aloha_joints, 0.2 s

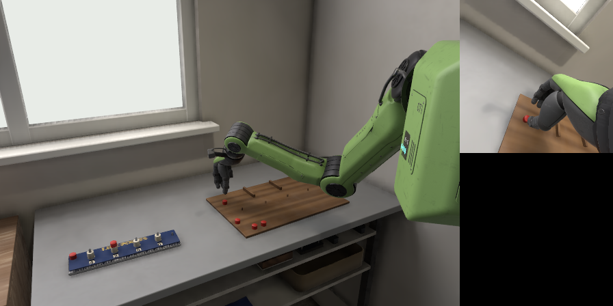R joints 19 30 95 -91 51, 536 -420 69, 0 0 -100, 57 -82 0, 27, tips 15 25 124, 24 68 125, 7 68 126, -10 40 66. Torso joints 641. Base. Camera 263 513 538, 24 -91 -34, -97 -25 -1
[0.331, 0.522, 1.655, -1.587, 0.894, 0.29, 0.015, 0.025, 0.124, 0.024, 0.068, 0.125, 0.007, 0.068, 0.126, -0.010, 0.040, 0.066, 0.641, 0.000, 0.000, 0.000]

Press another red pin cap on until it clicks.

[0.337, 0.517, 1.648, -1.587, 0.889, 0.28, 0.015, 0.025, 0.124, 0.024, 0.067, 0.125, 0.007, 0.067, 0.126, -0.010, 0.041, 0.065, 0.641, -0.002, 0.000, -0.013]
